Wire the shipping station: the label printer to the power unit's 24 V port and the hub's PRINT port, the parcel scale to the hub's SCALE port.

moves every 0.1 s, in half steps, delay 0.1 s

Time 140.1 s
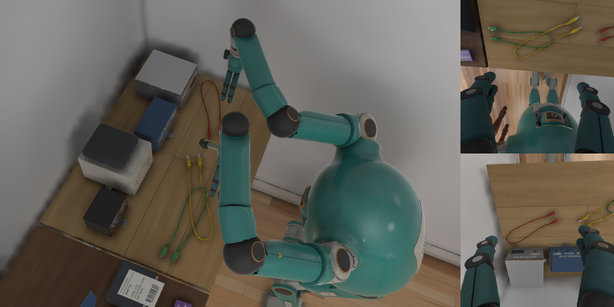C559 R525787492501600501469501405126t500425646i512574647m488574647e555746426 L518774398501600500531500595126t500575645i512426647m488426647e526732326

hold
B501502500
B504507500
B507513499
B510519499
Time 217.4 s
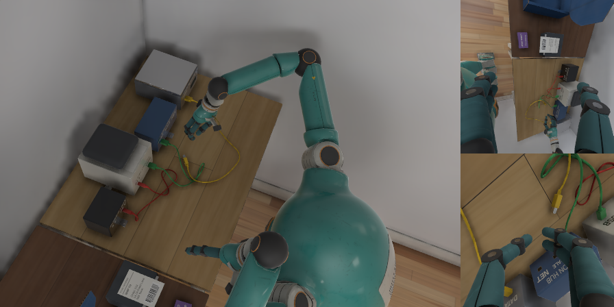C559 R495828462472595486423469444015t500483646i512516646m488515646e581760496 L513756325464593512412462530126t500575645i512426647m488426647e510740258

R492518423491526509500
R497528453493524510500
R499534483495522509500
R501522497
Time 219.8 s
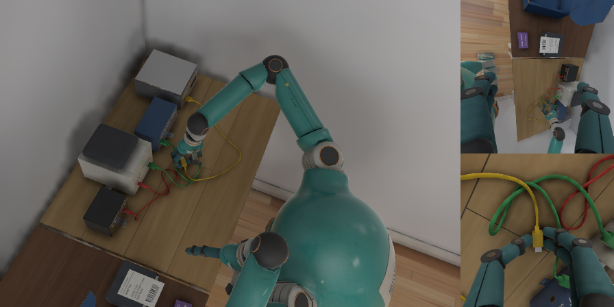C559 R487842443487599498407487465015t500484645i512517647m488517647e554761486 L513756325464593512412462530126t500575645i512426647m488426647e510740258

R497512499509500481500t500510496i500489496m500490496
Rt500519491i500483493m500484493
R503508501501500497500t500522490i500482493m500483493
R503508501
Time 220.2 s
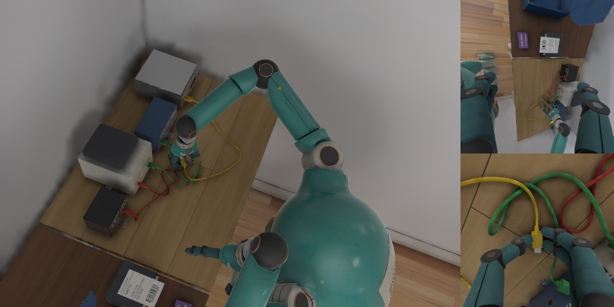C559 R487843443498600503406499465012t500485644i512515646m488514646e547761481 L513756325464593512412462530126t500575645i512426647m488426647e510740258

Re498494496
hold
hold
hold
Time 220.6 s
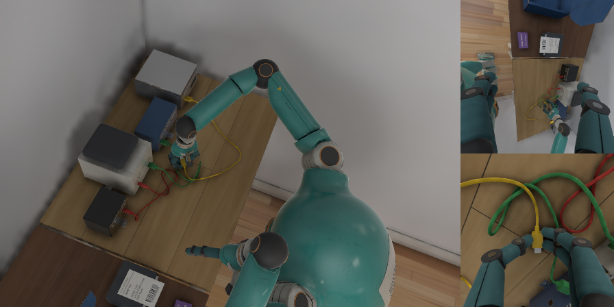C559 R487843443498600503406499465012t500485644i512515646m488514646e546760480 L513756325464593512412462530126t500575645i512426647m488426647e510740258

R503492501502496499500
R503474503502490499500
R502456510500478500500
R503450521500464500500
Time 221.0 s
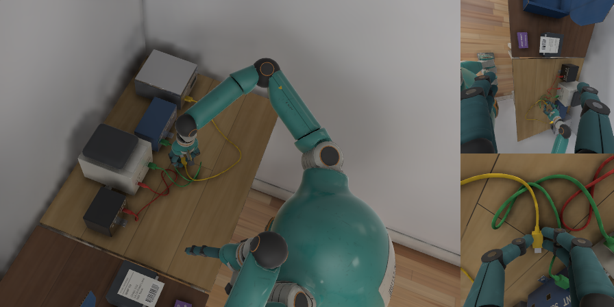C559 R487839444498600503408500460012t500486644i512515646m488515646e547759481 L512756325464593512412462530126t500575645i512426647m488426647e510740258

R505452540500452500500
R505458555501446502500
R506472567501446502500e542498525
R506484572500448500500e536502521
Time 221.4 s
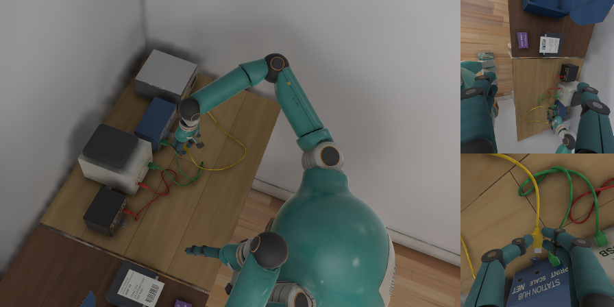C559 R488829453496600502428499430012t500486644i512515646m488515646e554757485 L513756325464593512412462530126t500575645i512426647m488426647e510740258

R499500566500452500500e525510517
R489516558500458500500e512516512
R478524543501466502500e492514501
R468528525501474502500e478518495
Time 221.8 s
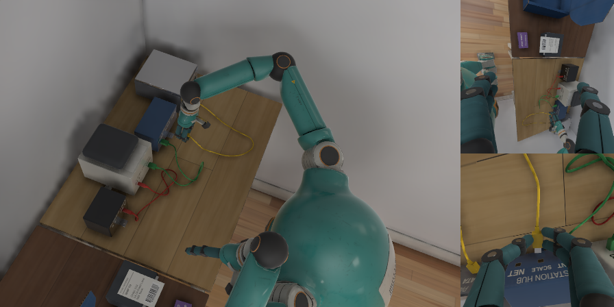C559 R488830466496600501453499412012t500486644i512515646m488515646e560759489 L513756325464593512412462530126t500575645i512426647m488426647e511740258

R467526515500482500500e474518492
R472520510500486500500
R485510505
R496504500
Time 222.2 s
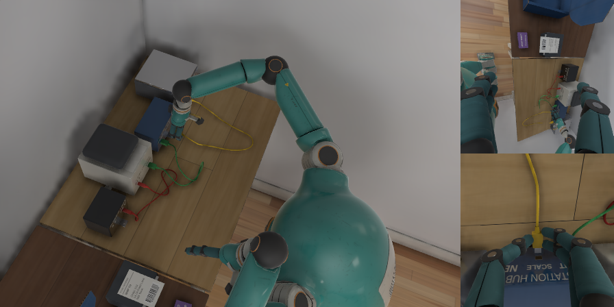C559 R481835470496600499468498405012t500486644i512515646m488515646e555763487 L513756325464593512412462530126t500575645i512426647m488426647e510740258

hold
R500500500501500502500
hold
hold
hold
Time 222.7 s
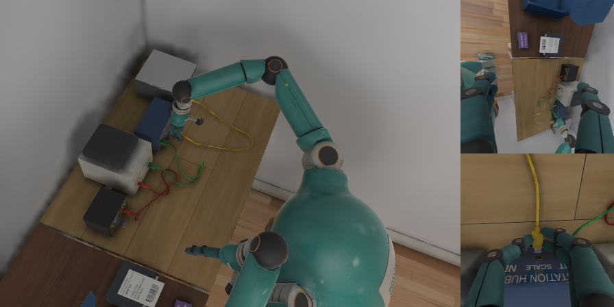C559 R481836470495600500468498405012t500486644i512515646m488515646e555763487 L513756325464593512412462530126t500575645i512426647m488426647e510740258

R495498502497498499500
R489498505495498498500
R487500506
R489500505
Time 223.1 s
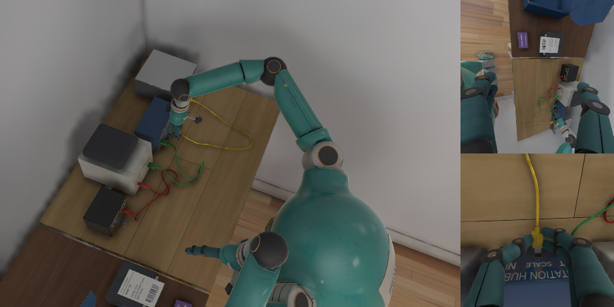C559 R479835471496600498469496405012t500486644i512515646m488515646e554764487 L513756325464593512412462530126t500575645i512426647m488426647e511740258

R490500502
R490500502
R491500504
R493500503
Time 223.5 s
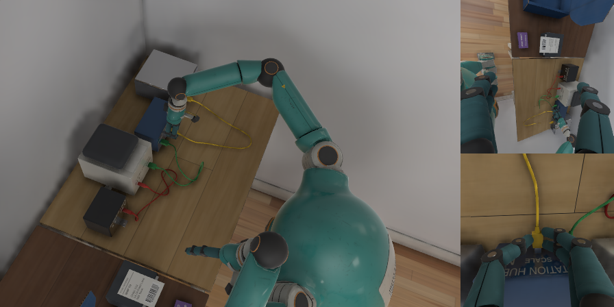C559 R477835471496600497469496405012t500486644i512515646m488515646e552764486 L513756325464593512412462530126t500575645i512426647m488426647e510740258

R495500502
hold
hold
R491500504
R486500504
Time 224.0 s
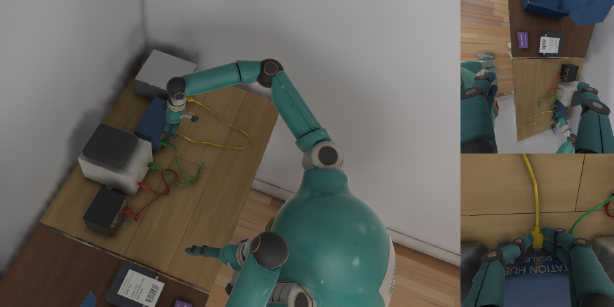C559 R477835472497600497469496405012t500486644i512515646m488515646e551765485 L513756325464593512412462530126t500575645i512426647m488426647e511740258

R483500506
R483500506
R479500507
R477500508
